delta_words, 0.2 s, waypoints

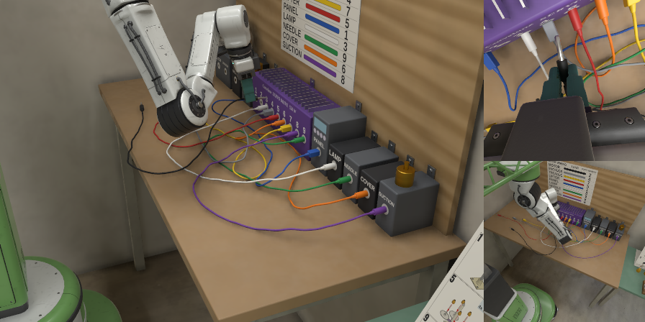R 13 598 1487, 18 98 3, 16 0 -99, 12. Base. Camera 1553, -1 48 88, 100 2 0

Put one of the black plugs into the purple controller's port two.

R left 19 down 13 away 46 tipaway 1 ccw 6 close 12 B500500500
